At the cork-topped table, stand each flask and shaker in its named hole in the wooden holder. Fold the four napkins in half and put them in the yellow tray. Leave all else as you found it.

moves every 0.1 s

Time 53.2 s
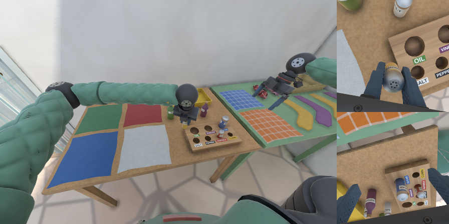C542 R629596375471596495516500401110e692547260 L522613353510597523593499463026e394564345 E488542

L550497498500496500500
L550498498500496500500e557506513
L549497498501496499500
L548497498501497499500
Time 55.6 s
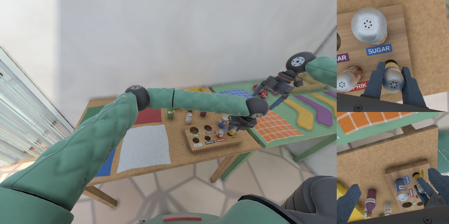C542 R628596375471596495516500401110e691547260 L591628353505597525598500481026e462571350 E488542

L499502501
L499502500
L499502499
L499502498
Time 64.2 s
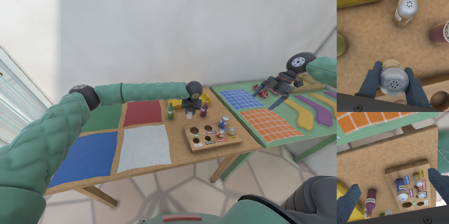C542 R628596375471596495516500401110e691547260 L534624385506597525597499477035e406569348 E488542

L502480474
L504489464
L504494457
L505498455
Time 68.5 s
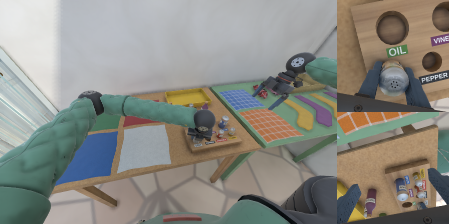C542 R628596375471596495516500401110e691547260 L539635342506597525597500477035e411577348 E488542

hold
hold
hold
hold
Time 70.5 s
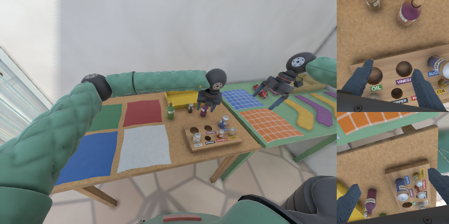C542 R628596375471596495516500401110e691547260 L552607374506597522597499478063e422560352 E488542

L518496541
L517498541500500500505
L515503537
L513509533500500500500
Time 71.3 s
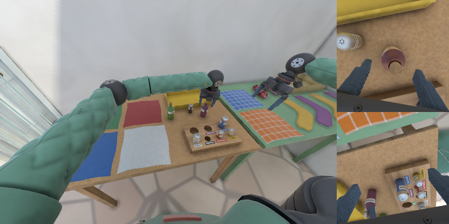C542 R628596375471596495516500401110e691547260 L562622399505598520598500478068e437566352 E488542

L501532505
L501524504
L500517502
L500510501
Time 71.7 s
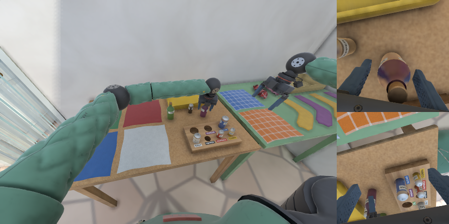C542 R628596375471596495516500401110e691547259 L563632401505598520598499478068e439572351 E488542

L500504500
hold
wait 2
L499498499500500500494
hold
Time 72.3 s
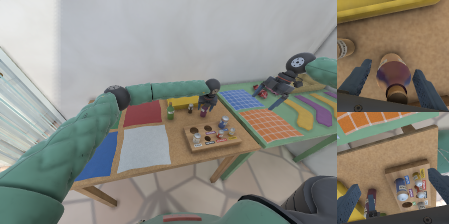C542 R628596375471596495516500401110e691547260 L563633402505598520598499478068e439573351 E488542

hold
L499498498500500500494
hold
L499498499500500500494
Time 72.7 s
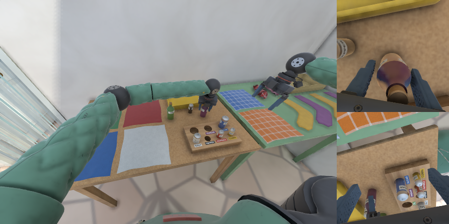C542 R628596375471596495516500401110e691547260 L563633401505598520598500478056e439573351 E488542

hold
L500498499500500500494
hold
L499499499500500500494
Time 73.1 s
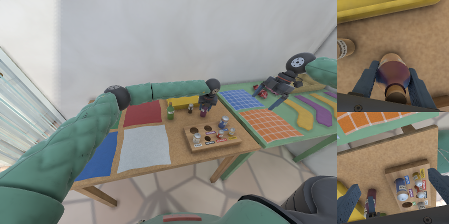C542 R628596375471596495516500401110e691547260 L563633402505598520598500478046e439573351 E488542

hold
L499499499500500500494
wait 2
L499494499
L499489499
L500482498
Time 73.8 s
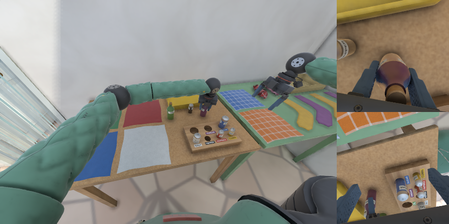C542 R628596375471596495516500401110e691547259 L563631402505598520598500478046e439572351 E488542

L500475498
L499469496
L499467491
L498474480e502494501
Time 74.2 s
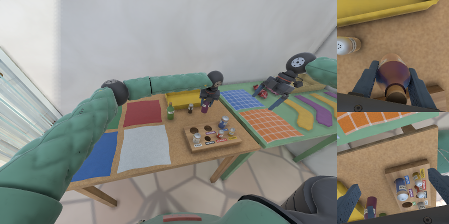C542 R628596375471596495516500401110e691547259 L563622401505598520598500478046e438565352 E488542

L498482470
L498491461
L498495456
L497499454
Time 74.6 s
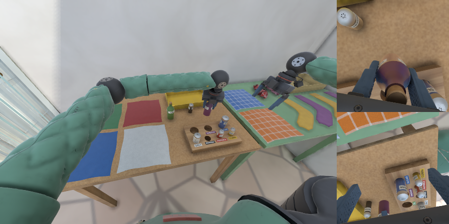C542 R628596375471596495516500401110e691547259 L562615384505598520598500478046e434564352 E488542

L497499454e499509499
L498500457
L498502464
L498508476
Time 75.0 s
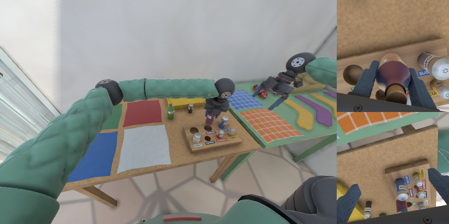C542 R628596375471596495516500401110e691547260 L562617367505598520598500478046e433566352 E488542

L499512488
L499512495
L499509498
L499504499
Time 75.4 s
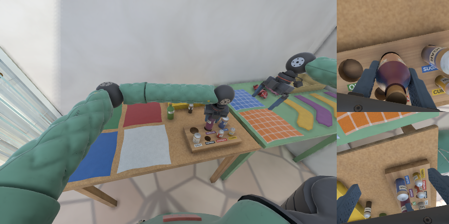C542 R628596375471596495516500401110e691547260 L562622364505598520598500478046e432569352 E488542

hold
hold
hold
L499499498
L499501498
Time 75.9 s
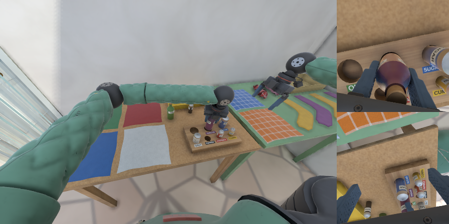C542 R628596375471596495516500401110e691547260 L562623364505598520598500478046e432569352 E488542

L499502498
L499502499
L499501499
L499501498
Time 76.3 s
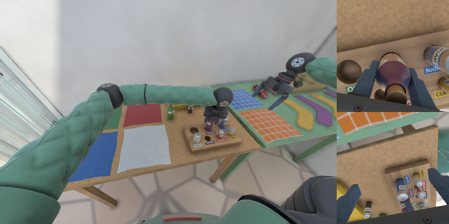C542 R628596375471596495516500401110e691547260 L561625364505598520598500478046e432570352 E488542

L499501498
L499502499
L499502499
L499501499
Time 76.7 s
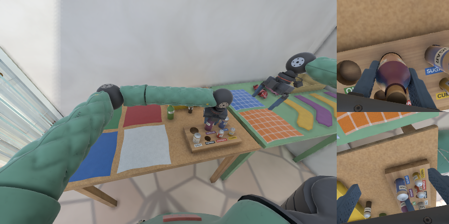C542 R628596375471596495516500401110e691547260 L561626364505598520598500478046e432571352 E488542

L499501499
L500502499
L500502498
L499501498
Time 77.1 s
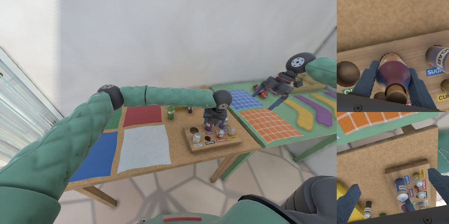C542 R628596375471596495516500401110e691547260 L562628364505598520598500478046e432572351 E488542

L499501499
L499502499
L499502499
L499501499
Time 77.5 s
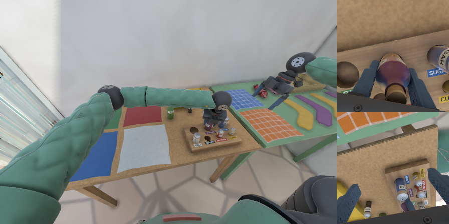C542 R628596375471596495516500401110e691547260 L561630364505598520598500478046e432573351 E488542

hold
L499498499
hold
hold
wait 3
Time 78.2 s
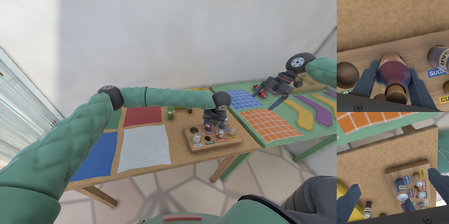C542 R628596375471596495516500401110e691547260 L561630364505598520598500478046e432573351 E488542

L500498499501500500517
hold
hold
hold
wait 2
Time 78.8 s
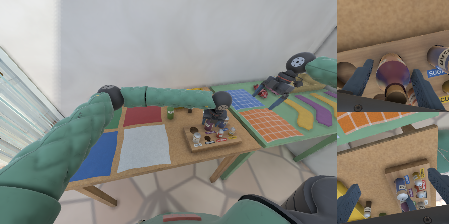C542 R628596375471596495516500401110e691547260 L562630364505598521598500478063e432572351 E488542

L499495498
L499489498
L499481498
L498474498
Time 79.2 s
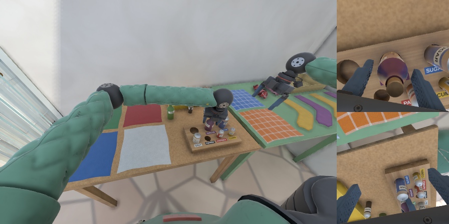C542 R628596375471596495516500401110e691547260 L562626363505598521598500478063e432570352 E488542

L498466498499500500500
L498461498
L496460503
L494465509500499500500e500487501
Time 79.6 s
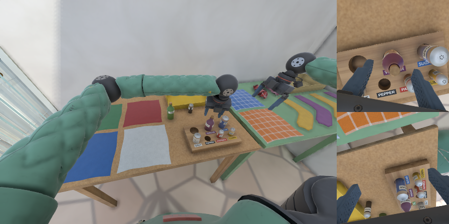C542 R628596375471596495516500401110e691547260 L560609365505598520598500478063e431561353 E488542

L489479519501495500500e496496500
L485493529501492500496e495498500
L482504536501490500500e492503499
Re499500506 L479509542502489500494
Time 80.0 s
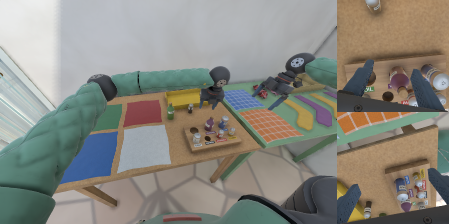C542 R628597375471596495516500401110e691548260 L554608378502598521600500491057e427561352 E488542

L478511543502490500500
L479512541502490500500
L480511541503490500500
L481514539502490500500
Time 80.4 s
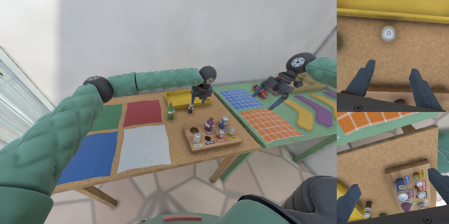C542 R628596375471596495516500401110e691546260 L545613397499597524600500506057e423562352 E488542

L484520533502493500500
L488528527502495500497
L493534518
L497535512
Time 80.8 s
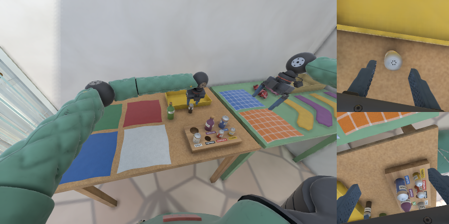C542 R628596375471596495516500401110e691546259 L541626408497597525599500512054e422567351 E488542

L498532508
L499525505
L499517503
L499510502
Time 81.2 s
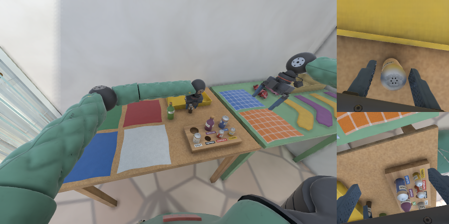C542 R628596375471596495516500401110e691546259 L540637411497597526599500512054e424572351 E488542

L499504500
hold
hold
L499498499500500500495
hold
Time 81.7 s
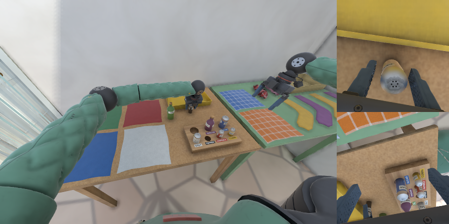C542 R628596375471596495516500401110e691546259 L540638411497597525599500512054e424573351 E488542

hold
hold
L500498499500500500495
hold
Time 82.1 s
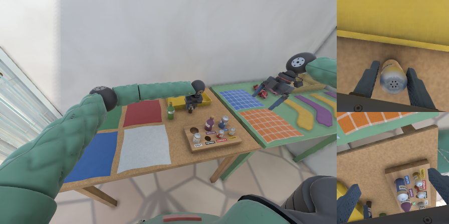C542 R628596375471596495516500401110e691546259 L540638411497597525599500512044e424573351 E488542

L499498499500500500495
hold
L499499499500500500495
hold
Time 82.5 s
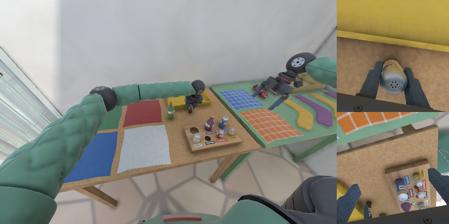C542 R628596375471596495516500401110e691546259 L540638411497597525599500512034e424573351 E488542

L500498498500500499495
hold
L499498499
hold
L499498499500500500495
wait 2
